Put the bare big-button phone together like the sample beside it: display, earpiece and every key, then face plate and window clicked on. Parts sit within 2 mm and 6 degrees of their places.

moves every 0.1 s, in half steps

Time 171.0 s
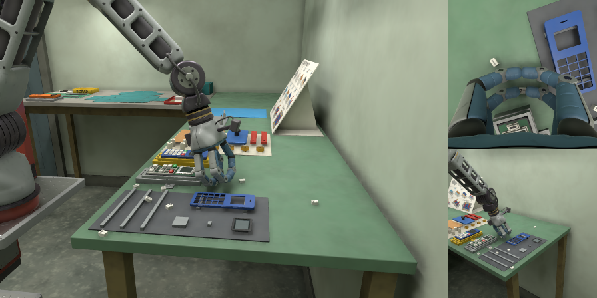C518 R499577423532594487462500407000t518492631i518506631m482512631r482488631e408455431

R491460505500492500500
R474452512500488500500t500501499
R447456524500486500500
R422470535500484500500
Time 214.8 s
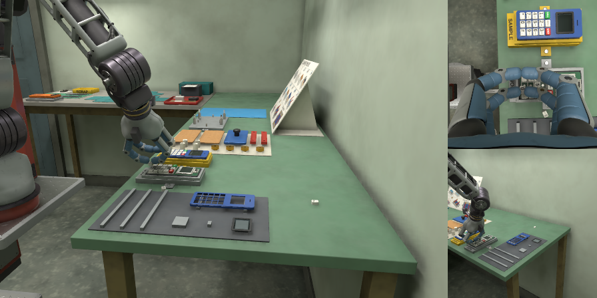C518 R455568441505588547599500489000t518492630i518506630m482510631r482490631e385447425

R509508508
R508512506
R503514503
R500514500
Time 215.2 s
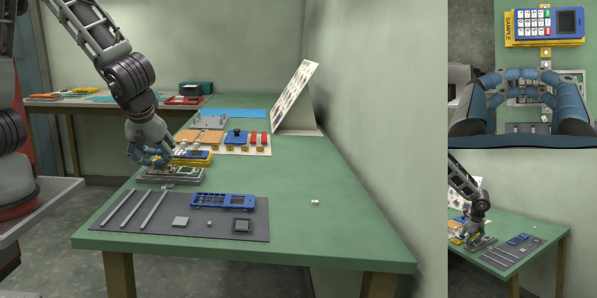C518 R456570442505588547599501489000t518492630i518506630m482510631r482490631e388447425

R500510500
R500506500
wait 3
Rt500499500i500501499m500497498r500503498
Rt500496500i500505500m500501499r500499499
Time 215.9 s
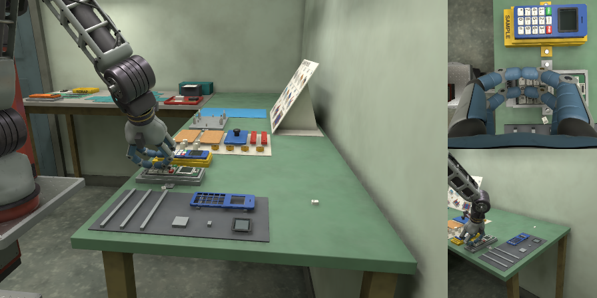C518 R456572442505588547599500489000t518492630i518506630m482510631r482490631e389448425

Rt500494500i500507500m500504499r500497499
Rt500495501i500507501r500496500
Rr500497500
R500498500
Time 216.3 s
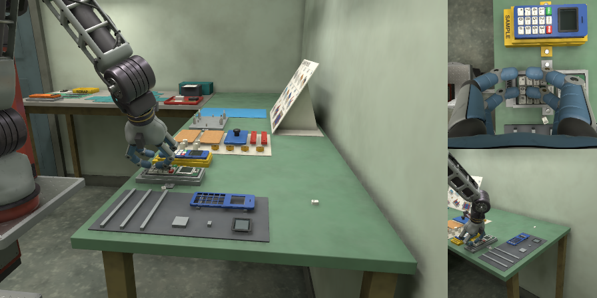C518 R456572442505588547599500489011t518486631i518513630m482513630r482486631e389448425

R502486499
R510474497
R535474488497498500500
R563482478496498501500
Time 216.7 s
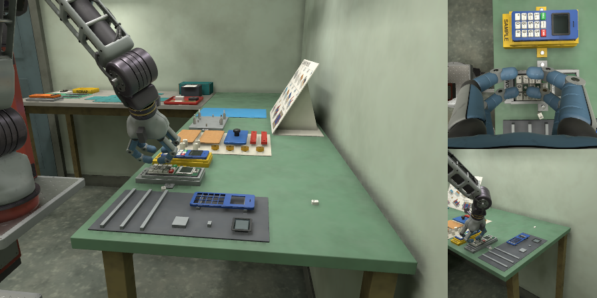C518 R459568441505589546599500490012t518486631i518514630m482514630r482486630e388447425

R593490467496498501500
R614496457496500501500
R624500454494500500500
R625502455494498500500
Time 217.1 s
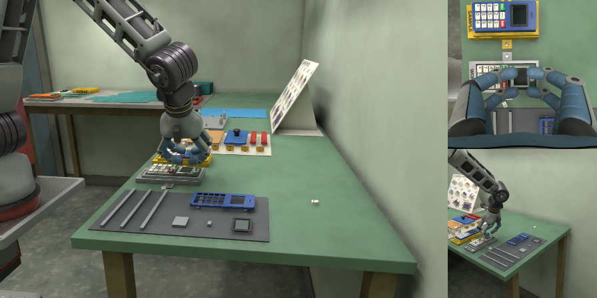C518 R481567433503590543600501491012t518486631i518514630m482514630r482486630e404454421

R625502455
R625502455496498498500
R624500454496500498500
R625500455494500500500
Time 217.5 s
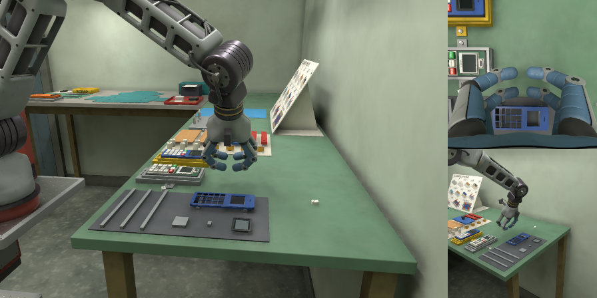C518 R504567425502591541600501492012t518486631i518514630m482514630r482486630e423466416

R627500454494500500500
R625500455496498498500
R612502459496498498500
R601500464
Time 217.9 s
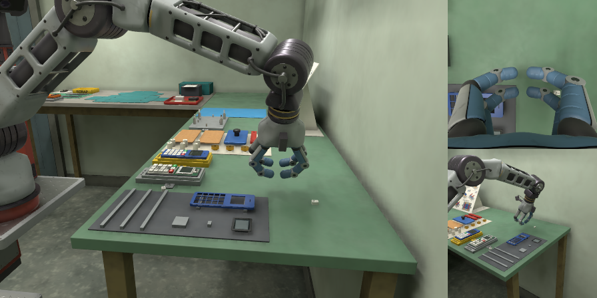C518 R529567415501593538600501493012t518486631i518514630m482514630r482486630e442486411

R590504470495500497500
R579516472
R557522483496498498500
R529526488
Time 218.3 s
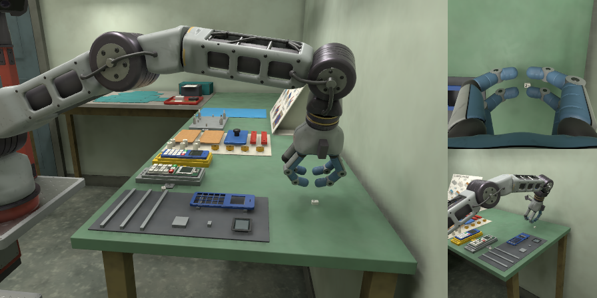C518 R548570408501594535600501494012t518486631i518514630m482514630r482486630e455510408

R511518498
R503510500
hold
R500498500
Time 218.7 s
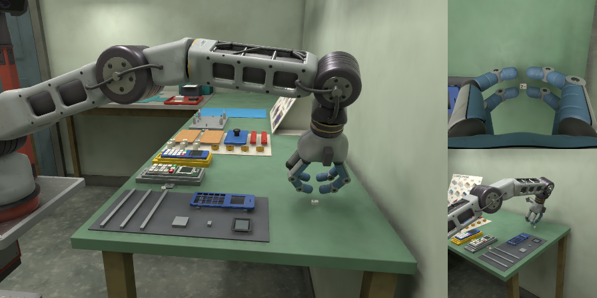C518 R549573408501594534600500495012t518486631i518514630m482514630r482486630e456513408

hold
hold
R500510500t500499499i500501500m500501500r500499500
R502520499500502500500t500497499i500503500m500503500r500497500
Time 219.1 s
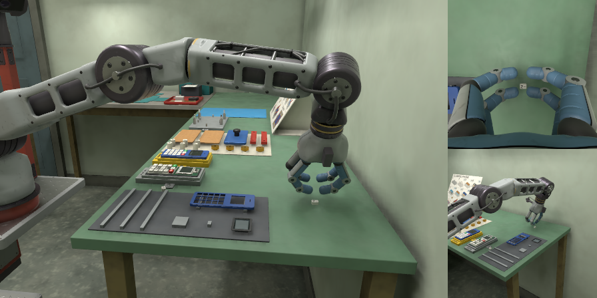C518 R549574408502594534600500494013t518485630i518515630m482514630r482486630e456513408

R502524499t500497500
R500520500
R500514500
R501510502
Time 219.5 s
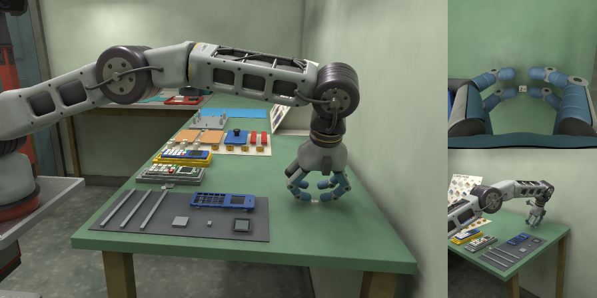C518 R549578408502594534600500494018t518483631i518517630m482517630r482483631e456513408

hold
hold
hold
Rt500503500i500498500m500499500r500502500
Rt500506500i500495500m500495500r500505500
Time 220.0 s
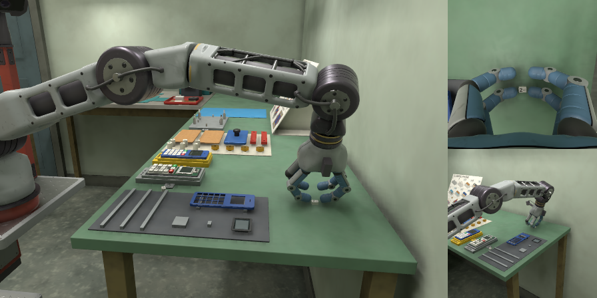C518 R549578408502594534600500494016t518485631i518516630m482516630r482484631e456513408

hold
Rt500504500i500495500m500495500r500505500
Rt500503500i500495500m500495500r500505500
Rt500503500i500495500m500499500r500501500
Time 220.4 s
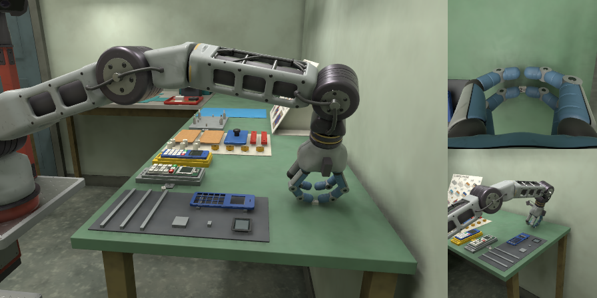C518 R549578408502594534600500494004t518490631i518510631m482512631r482488632e456513408

Rt500503500i500495500m500500499r500500499
Rt500504500i500495500m500500499r500500499
Rt500504500
Rt500500499i500498499m500497499r500503499
R500498500t500500498i500497497m500496498r500504498
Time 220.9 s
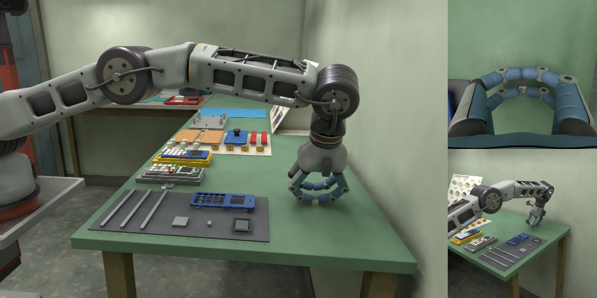C518 R549578408502594534600500494000t518493631i518507631m482512631r482488631e456513408

R500490500t500501498i500496497m500495498r500505498
R497480500500504500500
R494460502500522500500i500497499
R485448507500540500500
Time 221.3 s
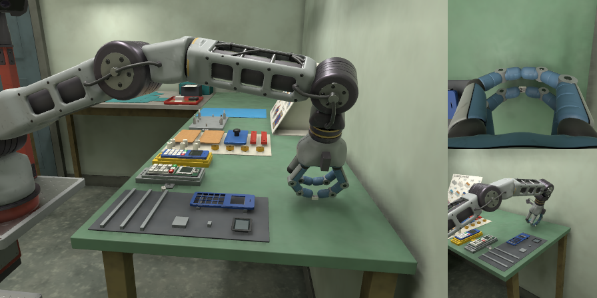C518 R549576408503594534600500491000t518493630i518505630m482512631r482488631e454509408

R463454516500546500500
R441472524500542500500
R426482527500540500500
R411490532500542500500
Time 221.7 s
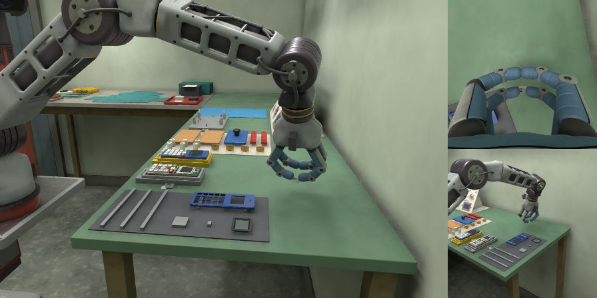C518 R541567412513594532592500461000t518493630i518505630m482512631r482488631e440484413

R398498538500548500500
R388502541500550500500
R383504542501552502500
R381502542500554503500
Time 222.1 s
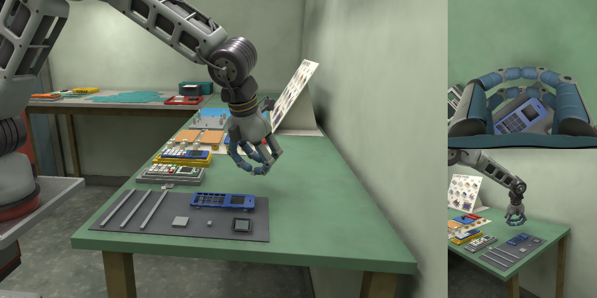C518 R517567420525594524570500428000t518493630i518505630m482512631r482488631e419463420

R379502541500554503500
R379502541498552501500
R381502539500552503500
R384500540501554502500
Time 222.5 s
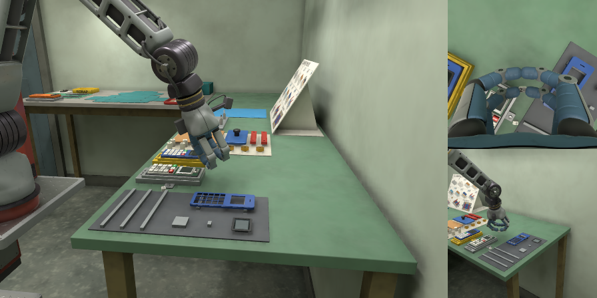C518 R495567427532594514542499409000t518493630i518505630m482512631r482488631e397450427

R388502536501554502500i500498499
R404502530500554500500
R426504521500552503500
R452508512501540502500t500501499
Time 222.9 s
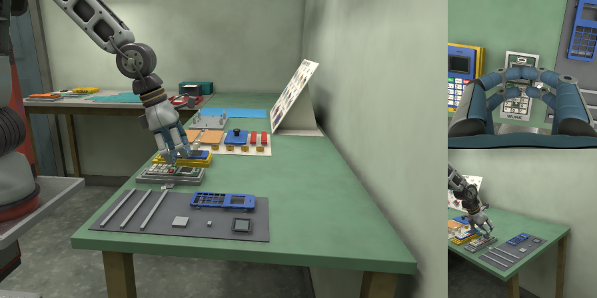C518 R472567434535594500501500400000t518493630i518505630m482512631r482488631e379445432

R474512507501524502500
R490510503500512500500
hold
hold
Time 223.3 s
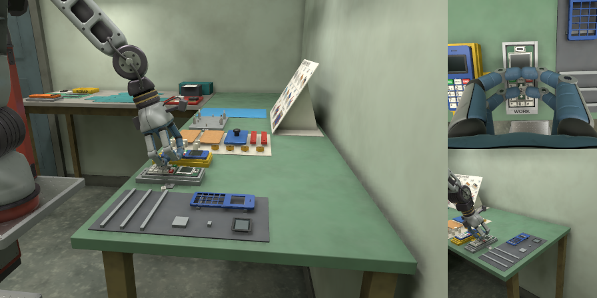C518 R468569435535594496489500401000t518492630i518505630m482512631r482488631e378445432

hold
R504504502501500502500
R507508505501498504500
R507512505
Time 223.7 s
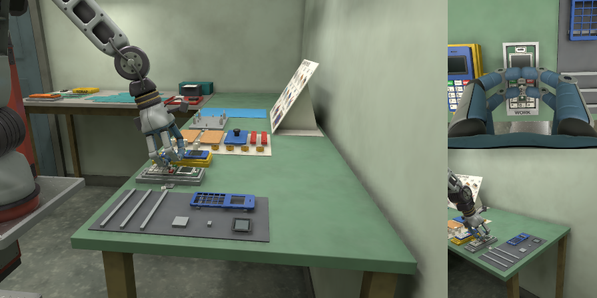C518 R469569435534594496489500401000t518492630i518505630m482512631r482488631e380445433

R501512502
R500512500
R500508500
hold
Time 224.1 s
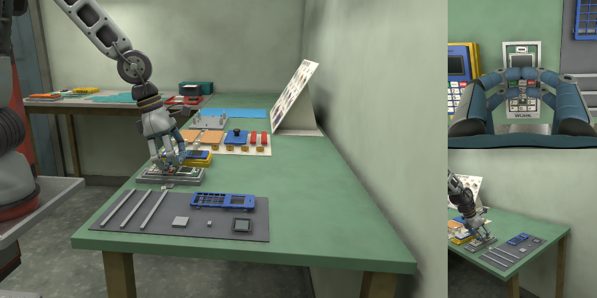C518 R469572436533594497490500401000t518492630i518505630m482512631r482488631e382446433

R500502500
Rt500502500i500497499
hold
R500500500t500502499
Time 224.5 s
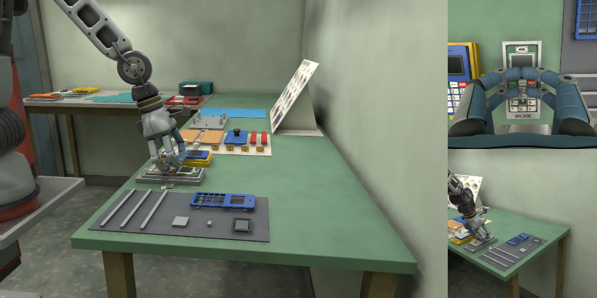C518 R469572436533594497490500401000t518493631i518505631m482512631r482488631e382446433

Ri500498498
Rt500501499i500499498
Rt500497500i500503500m500498499r500502499
Rt500493500i500509500m500502499r500498499
Rt500492500i500510500m500504499r500496499
Rm500504500
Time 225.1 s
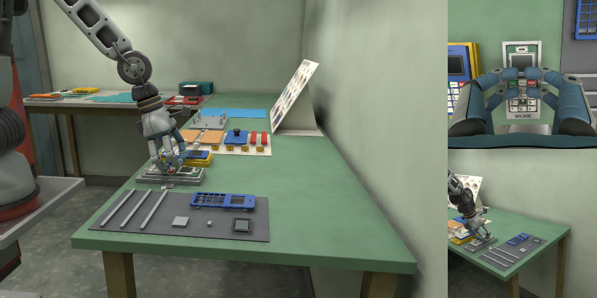C518 R469572436533594497490500401010t518487630i518512630m482514630r482487630e382446433

hold
hold
hold
R500498500
R500494500
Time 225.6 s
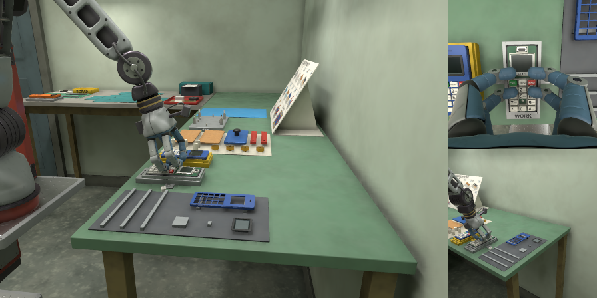C518 R469572436533594497490500401016t518484630i518516630m482516631r482484630e382446433

R500486500500492500500
R500480500501474504500
R500480497501456507500
R502486490499442508500
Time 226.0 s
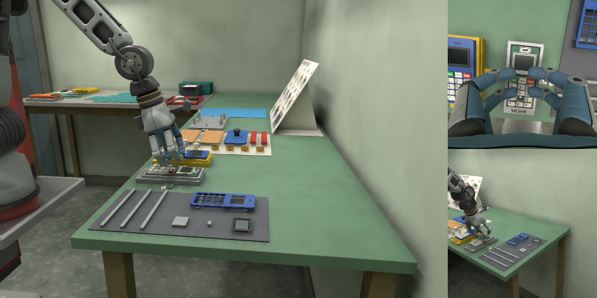C518 R469569436530595502507500400016t518484630i518516630m482516631r482484630e380445432

R501490483498436507500
R499494477497430505500
R496498474497424503500
R495500473502420499500
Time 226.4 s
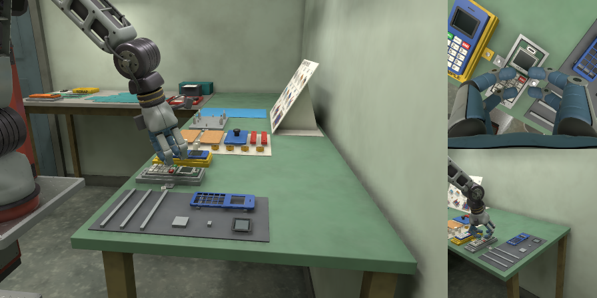C518 R469567432523596514553500415016t518484630i518516630m482516631r482484630e382446429

R491500471505420496500
R490504469508422493500
R490508469513420491500
R489514472519420491500
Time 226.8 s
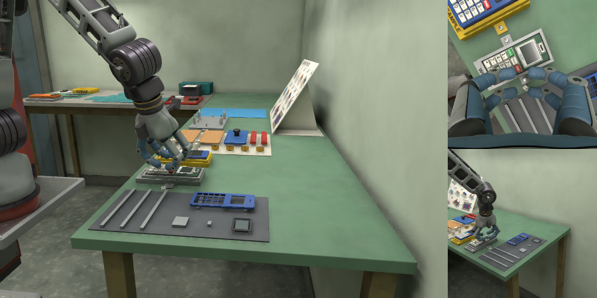C518 R467568426514594531590501457016t518484630i518516630m482516631r482484630e388447424

R490518479520422493500
R491520487520430496500
R495516494514454498500
R497512497
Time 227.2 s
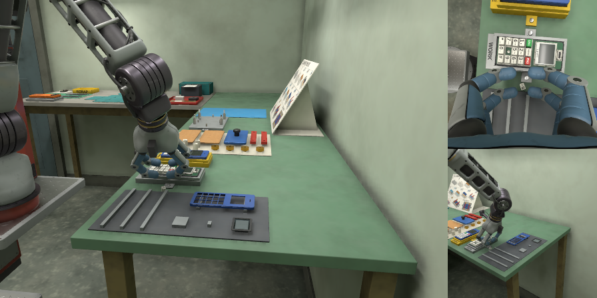C518 R465571423499588547600500502016t518484630i518516630m482516631r482484630e399452417

hold
R500502500
hold
hold
R500510500
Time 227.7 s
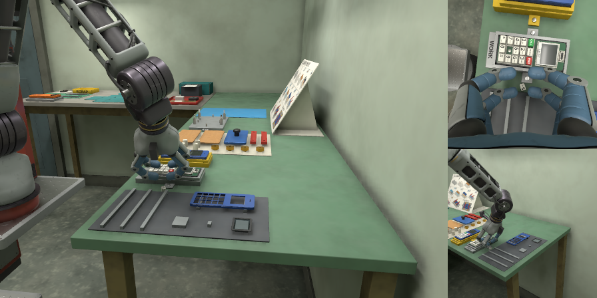C518 R465572423498588547600500503016t518484630i518516630m482516631r482484630e400452417

R500520500
R500524500501500502500
R500520500
R500514500
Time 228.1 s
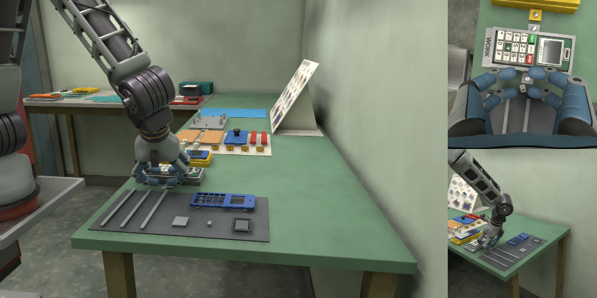C518 R464576423498588548600501503016t518484630i518516630m482516631r482484630e402454416

R500510500
hold
hold
hold
Rt500505500i500497500m500497500r500503500
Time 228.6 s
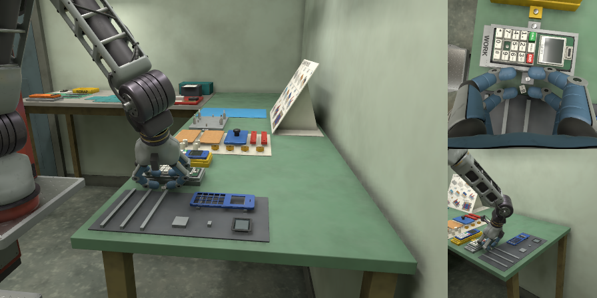C518 R464577423498588548600501503016t518484630i518516630m482516631r482484630e403454415

Rt500506500i500496500m500495500r500504500
Ri500496500m500495500r500504500
Rt500504500i500496500m500495500r500504500
Ri500496500m500495500r500504500
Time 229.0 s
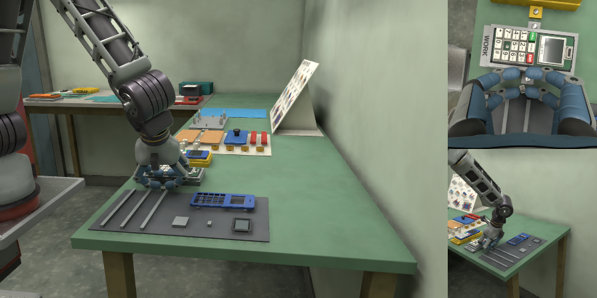C518 R464577423498588548600501503006t518490630i518512630m482511631r482488630e403454415

Rt500503500i500496500m500495500r500504500
Rt500503500i500496500m500500499r500500501
Rt500504500i500496500m500500499
R500498500i500495500r500500499
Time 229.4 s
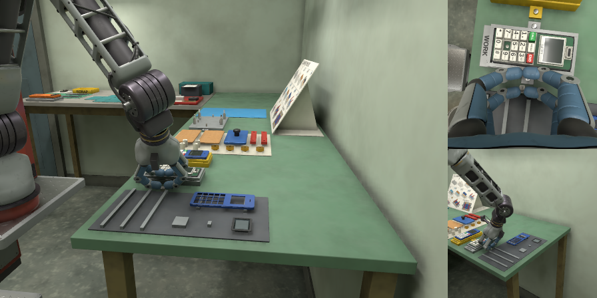C518 R464577423498588548600501503000t518494631i518508630m482510631r482489631e403454415

R500494500t500500499i500498499m500495499r500504498
R500488500t500501498i500497498m500494498r500505498
R500482500r500506498
R500482500
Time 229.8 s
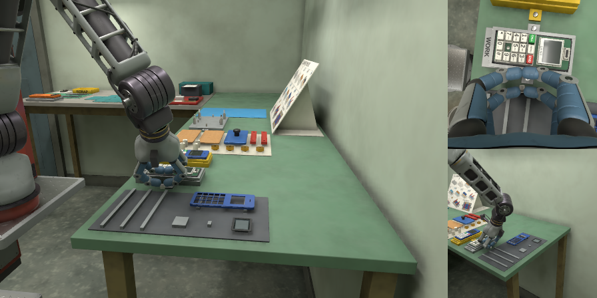C518 R464575423498588548600500503000t518494630i518507630m482509631r482489632e402453416

hold
hold
hold
R498496501500486500500
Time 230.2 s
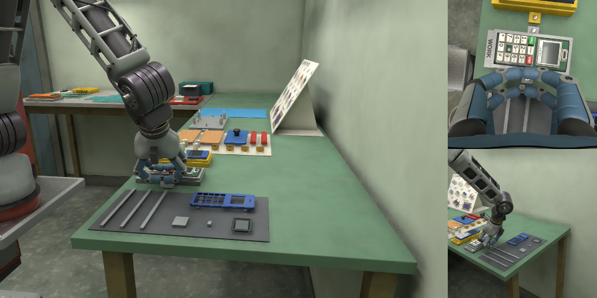C518 R464574423498588548600501503000t518494630i518507630m482509631r482489632e401453416

R496490501500468500500
R493486501500442500500
R490482501498422501500
R487480503498410501500
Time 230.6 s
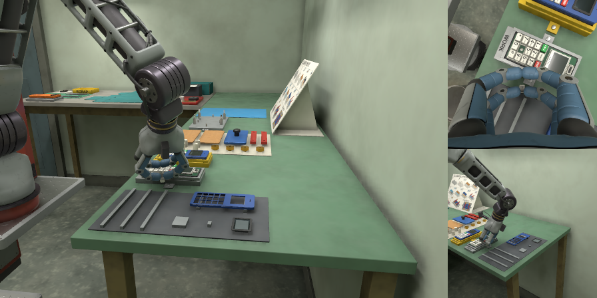C518 R463571423481588543592500540000t518494630i518507630m482509631r482489632e405455417

R485478507498406501500
R486482512498406501500
R488486513498406501500
R487488516500408500500
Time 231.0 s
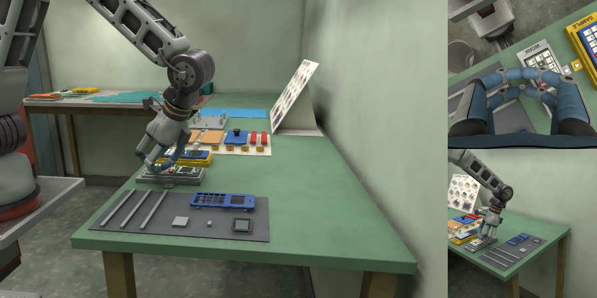C518 R459567425458588521546501589000t518494630i518507630m482509631r482489632e409456423

R487492516500408500500
R490496516498408501500
R493498517498406501500
R494498518498406501500
